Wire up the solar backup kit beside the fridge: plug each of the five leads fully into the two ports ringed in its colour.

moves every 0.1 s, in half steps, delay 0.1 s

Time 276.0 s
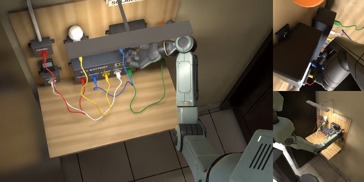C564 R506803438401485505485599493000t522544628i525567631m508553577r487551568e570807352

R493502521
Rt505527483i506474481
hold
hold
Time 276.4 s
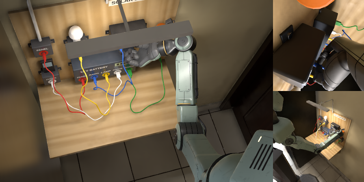C564 R506803440401485505485599493000t521544628i524567631m508554576r487551567e570806353

hold
R498502506
R498502502t504521488i505479486
Rt501507496i501492496
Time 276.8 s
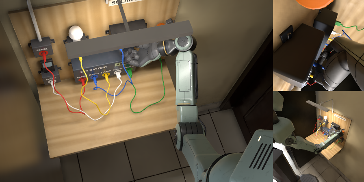C564 R506803440401486505485599493000t521544628i524567631m508554576r487551567e570806353

R498502502t500499500i500501500
hold
Rt500499500
Rt500499500i500501500
Rt500497500i499503500
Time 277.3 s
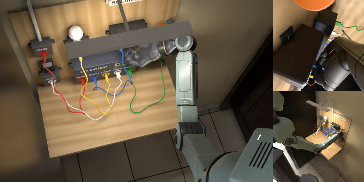C564 R506804440401486505485599493000t521543628i524569632m508554576r487551567e570806353

Rt500496500i499505500
Rt501496500i500503500
Rt501498500i500502500m500500501r500499501
Rt501501500i500501499m500499506r500498506
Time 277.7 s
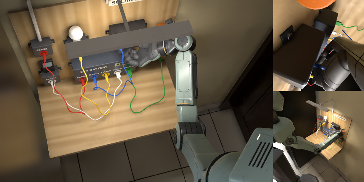C564 R506804440401485505485599493005t521539628i524573632m508554576r487551567e570806353

R502500494i500500499m500498509r500499507
R503500488t501500500i500501499m500498509r500500508
R507500483t500496501i499504500m500500507r500499506
R513500481t500496500m500500505r500498505
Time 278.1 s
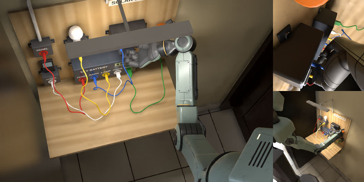C564 R506804439401486505485599493004t522540628i524573631m508552584r487550574e570807352

R521500480
R527504480t500499500i500501500r500500502
R528504476
R526502474
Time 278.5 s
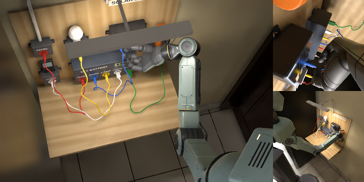C564 R511804434401486505485599493010t522536628i523577631m508552589r487548579e573811347

R517502483
hold
hold
R498500500
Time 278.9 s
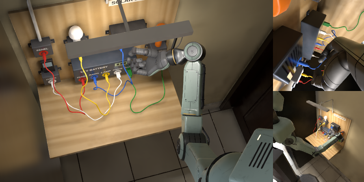C564 R514804431401486505485599493010t522536629i523577631m508552589r487549580e574812345

R502500496t500498500i500501500
R514500473502500500500t500496500i499504500
R533498452502502500500
R556496446506504498500
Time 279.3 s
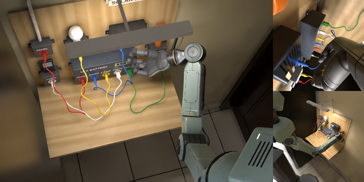C564 R516805427401486505485599494014t522533629i523580631m508552589r487549580e575815340

R575494453510506495500
R588494466512510493500
R589496478512510493500
R560500466
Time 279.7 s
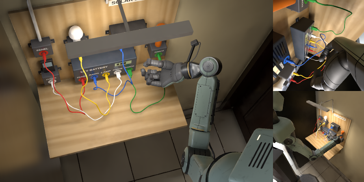C564 R533804418401490512490599502016t522532629i523581631m508552589r487549580e581819331

R522502446502500502500
R481504433496496506500
R455504425491492509500
R460504421493494509500
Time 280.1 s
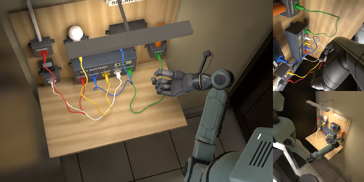C564 R537804407401489512489599502016t522532629i523581631m508552589r487549580e580822323

R480504421495496508500
R487502431497496508500
R488500447
R492500472498498502500
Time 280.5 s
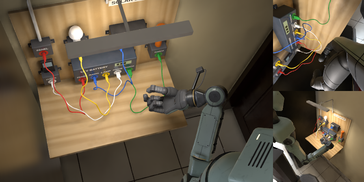C564 R530804389402483509482598497016t522532629i523581631m508552589r487549580e576827306

hold
hold
hold
hold
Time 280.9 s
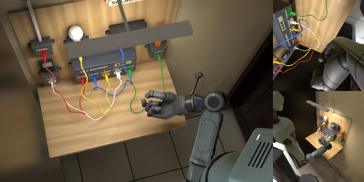C564 R529804387402482509482598496016t522532629i523581631m508552589r487549580e576827305

hold
hold
hold
hold
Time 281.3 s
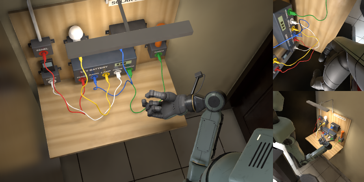C564 R529804387402482509482598496016t522532629i523581631m508552589r487549580e576827305

R500500500
hold
hold
hold
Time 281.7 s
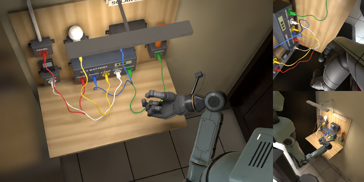C564 R529804387402482509482598496016t522532629i523581631m508552589r487549580e576827305

hold
hold
hold
hold
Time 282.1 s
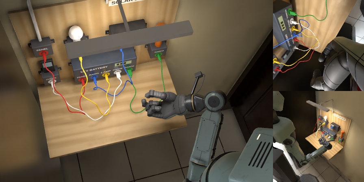C564 R529804387402482509482598496016t522532629i523581631m508552589r487549580e576827305

done
